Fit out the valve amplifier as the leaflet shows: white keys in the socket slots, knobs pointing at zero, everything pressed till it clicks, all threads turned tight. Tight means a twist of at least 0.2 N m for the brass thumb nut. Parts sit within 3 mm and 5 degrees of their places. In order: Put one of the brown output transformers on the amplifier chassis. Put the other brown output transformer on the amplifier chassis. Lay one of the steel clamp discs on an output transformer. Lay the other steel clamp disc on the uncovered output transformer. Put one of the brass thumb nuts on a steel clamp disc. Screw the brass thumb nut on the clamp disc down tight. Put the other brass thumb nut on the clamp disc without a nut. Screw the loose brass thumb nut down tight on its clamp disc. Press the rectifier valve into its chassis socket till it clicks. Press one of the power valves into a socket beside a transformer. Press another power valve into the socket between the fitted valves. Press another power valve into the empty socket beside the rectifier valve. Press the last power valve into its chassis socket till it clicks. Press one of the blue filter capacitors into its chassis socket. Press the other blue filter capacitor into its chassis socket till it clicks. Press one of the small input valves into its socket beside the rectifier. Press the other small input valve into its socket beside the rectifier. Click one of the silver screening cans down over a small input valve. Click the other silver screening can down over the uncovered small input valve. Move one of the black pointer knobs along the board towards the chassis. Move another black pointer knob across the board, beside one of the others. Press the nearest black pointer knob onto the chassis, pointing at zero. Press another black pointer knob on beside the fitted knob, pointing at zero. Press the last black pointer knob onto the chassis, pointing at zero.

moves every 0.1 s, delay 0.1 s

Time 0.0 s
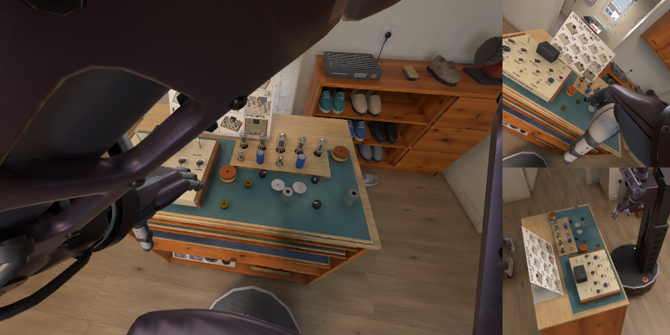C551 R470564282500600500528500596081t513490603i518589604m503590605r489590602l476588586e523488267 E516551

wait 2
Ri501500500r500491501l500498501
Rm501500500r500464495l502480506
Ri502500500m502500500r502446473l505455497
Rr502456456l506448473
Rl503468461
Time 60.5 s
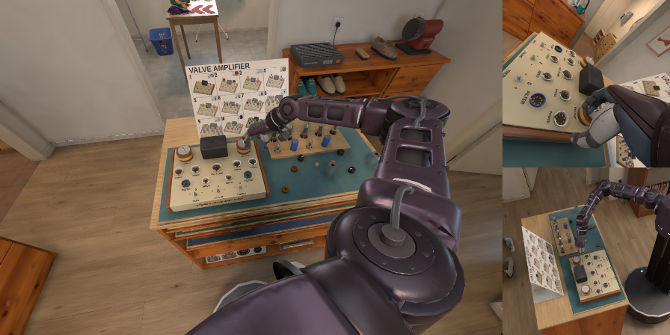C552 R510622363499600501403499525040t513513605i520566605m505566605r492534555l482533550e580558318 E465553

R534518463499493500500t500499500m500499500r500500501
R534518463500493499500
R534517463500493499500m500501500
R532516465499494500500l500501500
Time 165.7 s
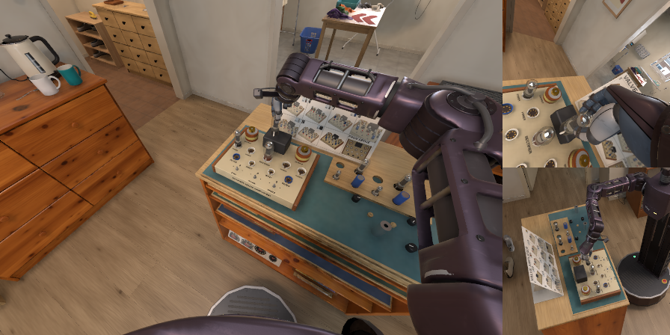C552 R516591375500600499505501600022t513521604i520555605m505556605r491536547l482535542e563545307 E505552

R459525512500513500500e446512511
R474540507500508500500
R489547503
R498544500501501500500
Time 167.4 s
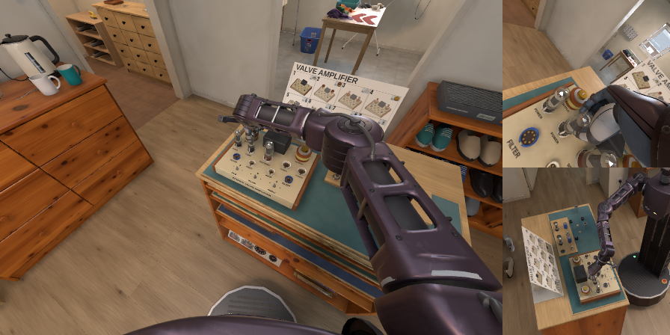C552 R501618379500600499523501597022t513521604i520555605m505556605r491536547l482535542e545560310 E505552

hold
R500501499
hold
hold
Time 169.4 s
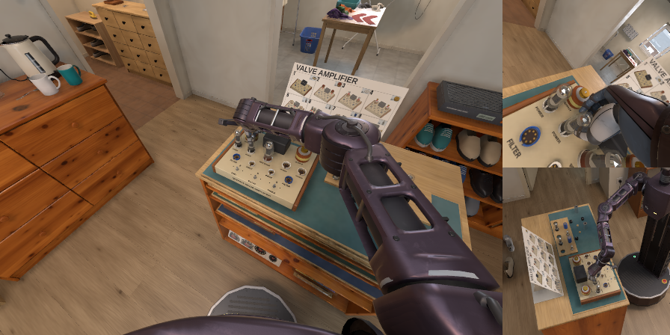C552 R502619379500600499523501597021t512522604i520555605m505556606r491536547l481535543e544560310 E505552

Rt502518495i499491498
Rt501509498i499496499m500495498
R500499499t500501500i499500500m501500500
R500500499t500498500i500502500m500502500
Rt500497500i500504500m500504500
Rt501493500i500508500m500508500r500500501l500500501
Rt501494500i500508500r501497503l501498503
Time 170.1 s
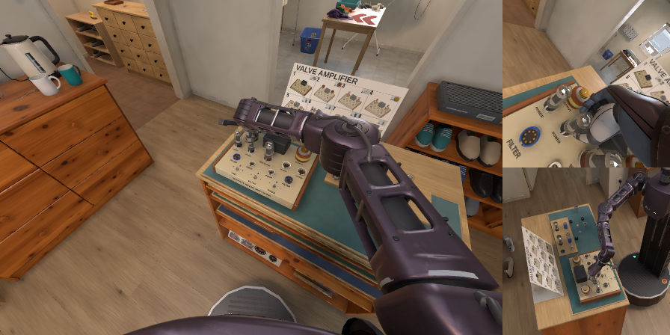C551 R502619379500600499523501597028t511518605i520558605m505559606r491536547l481535543e544561310 E505552

Rt501497500i500504500m500504500r500498505l500499503
Rr500499503l501498505
Rt500501500r500500502
R499491498r500500502
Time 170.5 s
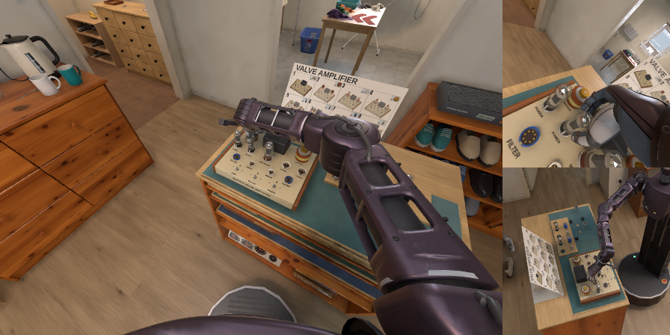C552 R502620379500600499523501597038t512514605i520564605m505564606r491534551l482533548e544561310 E505552

R499477498
R506465498t500498500i500502500m500502500r500500502l500500501
R518460496500501500500r500500502
R533470493500503500500
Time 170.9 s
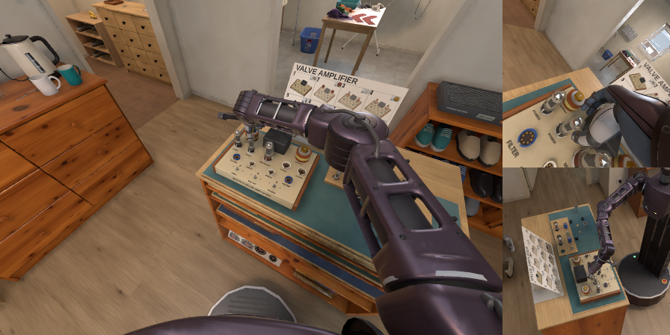C552 R503610379500600499523501597039t512514605i520565605m505565606r492534554l482533549e550554310 E505552

R546488491500505500500r500500502e541487494
R554503489500506500500r500500501
R556508489499506500500
R556510489499505500500
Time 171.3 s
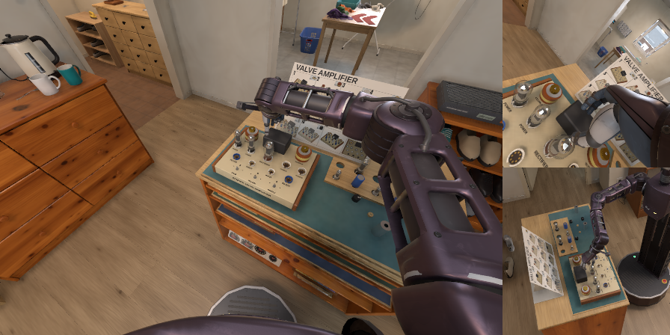C552 R522605375500600500530500596041t512513605i520566605m505566606r492534555l482533550e568551306 E505552

R555510489500505499500
R554510489500506499500e537501481
R554509489500506500500e535500479
R554509489500506500500e534502477
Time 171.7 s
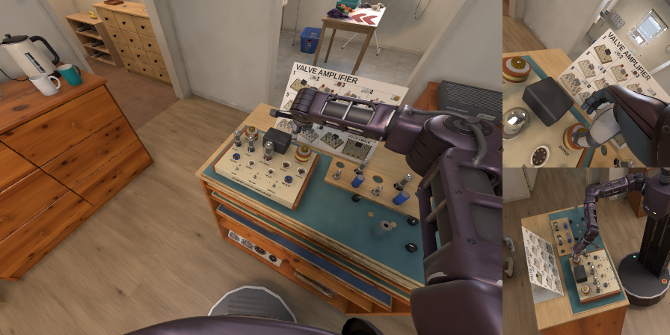C552 R545609371500600500537501593041t512513605i520566605m505566606r492534555l482533550e583552298 E505552

R554509489500506500500e530503478
R554511489500506499500e527504478
R555509489500506499500
R554509489500505500500
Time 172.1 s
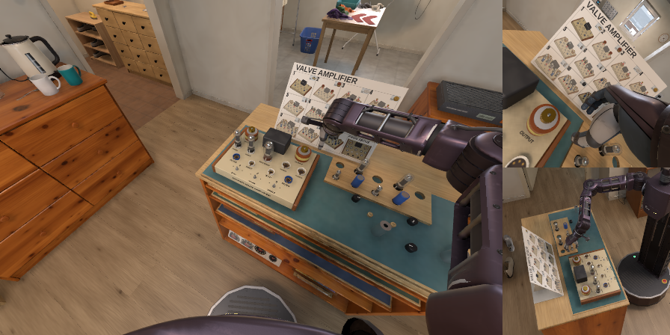C551 R568614367500600500545500590041t512513605i520566605m505566606r492534555l482533550e595554289 E505552

R555509489500505500500
R555509489500506500500
R555509489500506500500e516503480
R548508490501505499500e512501485
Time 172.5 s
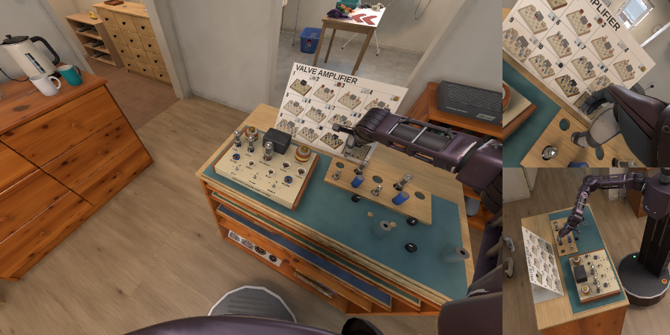C551 R591618363499600499551501586041t512513605i520566605m505566606r492534555l482533550e603556280 E505552

R539506492501504499500
R526504494
R512501497500502500500
hold
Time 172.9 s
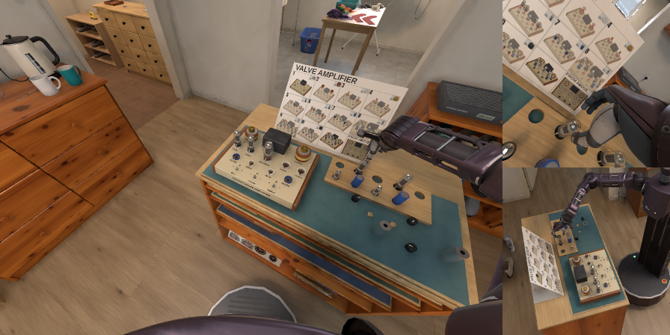C551 R605621360500600500555500583041t512513605i520566605m505566606r492534555l482533550e605556276 E505552

hold
hold
hold
R498512499t500504500i500498500m500497499
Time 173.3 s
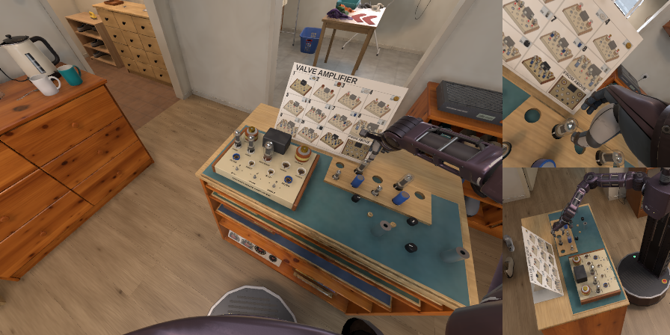C551 R606621360500600500556500583041t512513605i520566605m505566606r492534555l482533550e605556276 E505552

R498524500t501509499i499496500m500495499r500500499l501500499
R498527500t500504500i500498500m500498500r500501500l501500500
R499523499t500499500r500500501
R499513499m500501500r500500501l500500501
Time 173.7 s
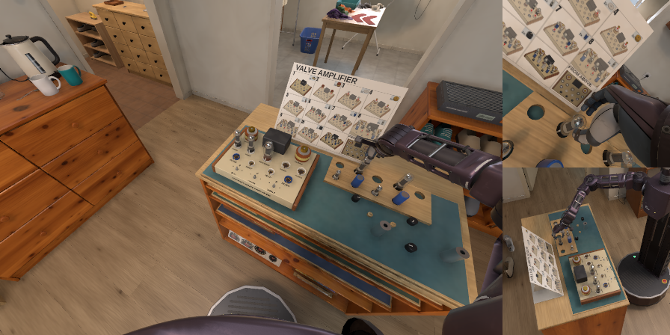C551 R605630360500600500556500583032t513518604i520563605m505563605r492534555l482533549e603561278 E505552

hold
R499499499
Rt500505500i500495500m500495500
hold
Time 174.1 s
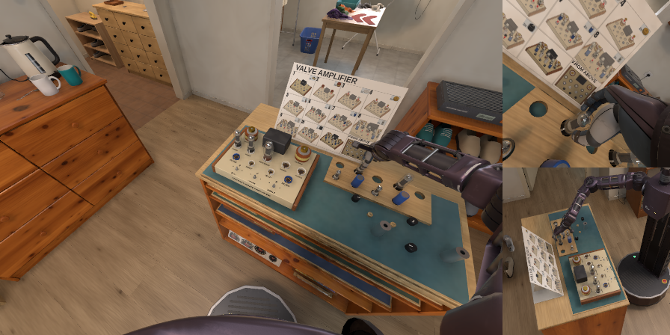C551 R605632360500600500556500583034t512516604i520562605m505563605r492534556l482533550e603562278 E505552

Rt500505500i500495500m500495500
Rt500504500i500494500m500495500
Rt500504500i500494500m500495500
Rt500499500i500499500m500495500
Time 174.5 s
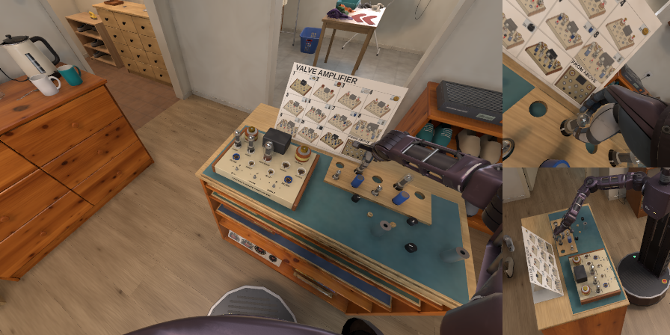C551 R605632360500600500556500583024t512520605i520557606m505557606r492534556l482533550e603562278 E505552

Rt500505499i499498499m500499499r500500499
Rt501512497i499496498m500497498r500500498l500500498
Rt502518495i499493498m500495497r500500497
Ri499492498l501500498
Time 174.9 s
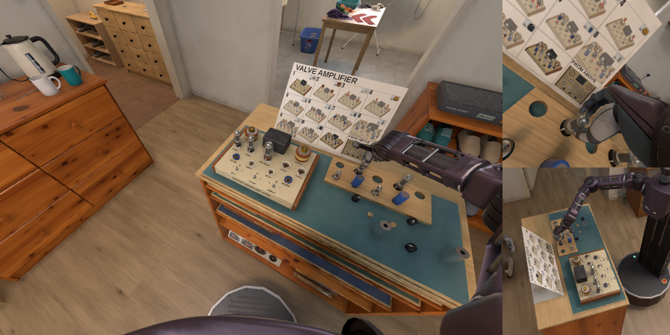C551 R605632360500600500556500583023t513521604i520556605m505556605r492534554l482533549e603562278 E505552

Rt501515496m500493498r500500498l501501498
Ri499491498r500500498
Rr500500498l500500498
hold
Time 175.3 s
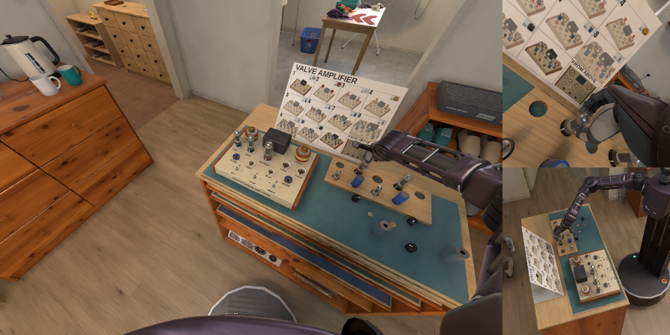C551 R605632360500600500556500583022t513522604i521556605m505556605r492534552l482534547e603562278 E505552

Rr500500498l500500498
hold
R499492499
R499479499r500501498l500501498
R492467499500498500500e506484495
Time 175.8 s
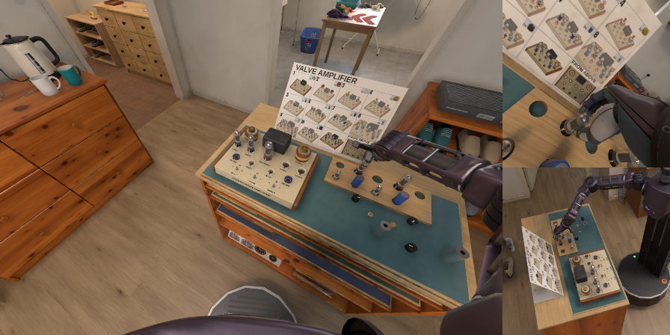C551 R605630360500600500556500583022t513522604i521556605m505556605r492534550l482534545e604560277 E505552

R479461499500494500500e506481494
R466466499500489500500e503483498
R455477499500486500500r500501499l500501499
R448486500500484500500
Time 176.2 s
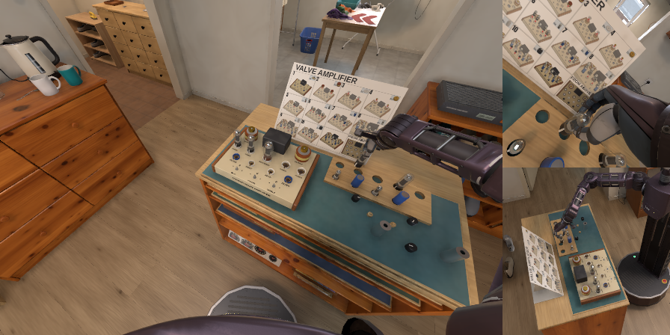C551 R596617360500600500547500588022t513522604i521556605m505556605r492535548l482534543e605554277 E505552

R445489500500483500500
R445489500500483500500
R446489499500483500500e490494514
R445490499500483500500e489494514
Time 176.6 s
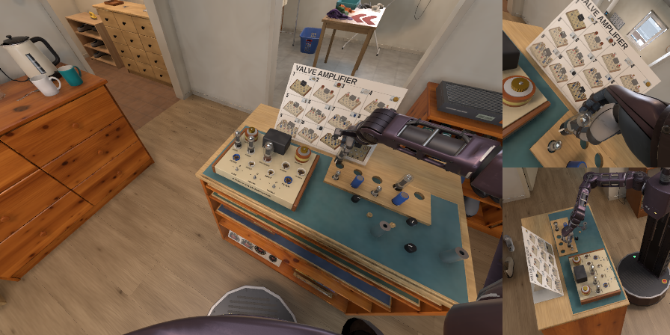C551 R574613360500600500525500597022t513522604i521556605m505556605r492535547l482535542e602553281 E505552

R446489499500483500500e487494516
R446489499499483501500e485495517
R446489499500483501500e483496518
R446494499500483500500e481498519
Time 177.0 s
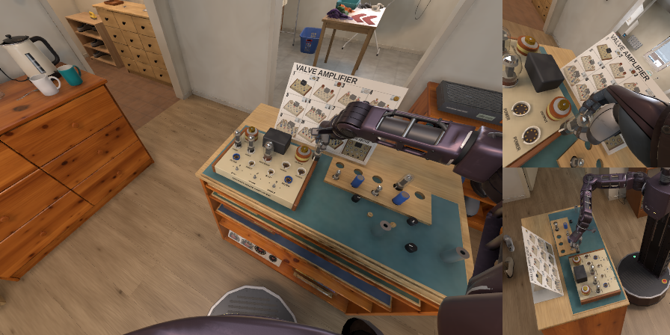C551 R553608360500600500501500600022t513522604i521556605m505556605r492535547l482535542e596550288 E505552

R449503499500484500500e480502518
R460513499500488500500e481507516
R477522499500493500500
R491520499
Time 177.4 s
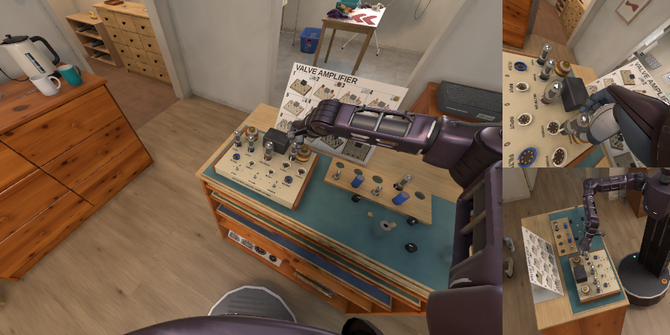C552 R535611360501600500482500598022t513522604i521556605m505556605r492535547l482535542e589553294 E505552

R498511499
hold
hold
R499500499501500501500
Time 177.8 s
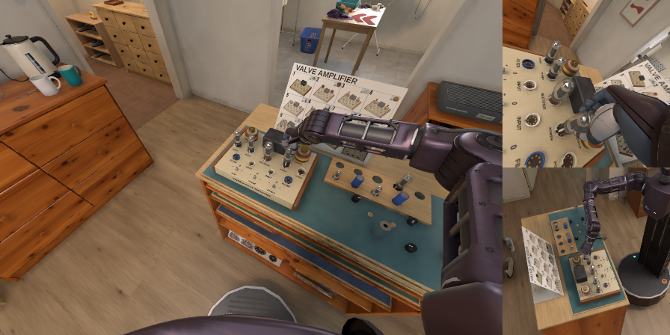C551 R534615360500600500481500598022t513522604i521556605m505556605r492535547l482535542e588555294 E505552

R499502499502501502500
R500505498
R500507498
R499508499
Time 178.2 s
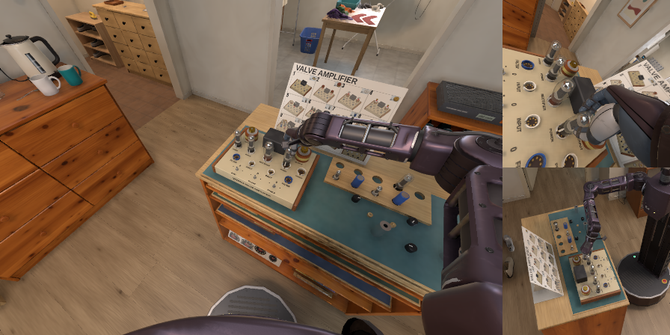C551 R534617360498600502481498598022t513522604i521556605m505556605r492535547l482535542e589557294 E505552

R498508500
R499505499
R499502499t502515496r499501500
hold
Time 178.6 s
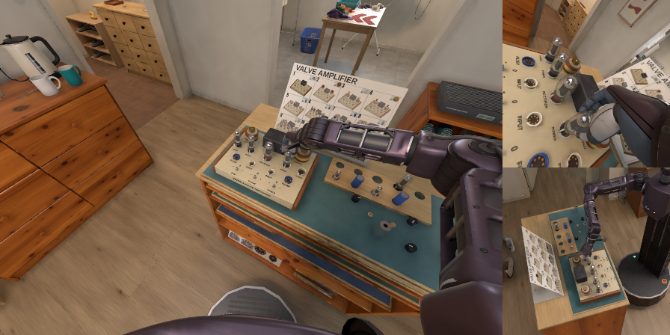C551 R534619360498600502481498598022t513522604i521556605m505556605r492535547l482535542e589558294 E505552

hold
R499500499t503523492i498487496m499489495l500500501
R499500499500501500500t504531487i497483494m499484493
R499504499t505532487
R499509499t505532486i497482493
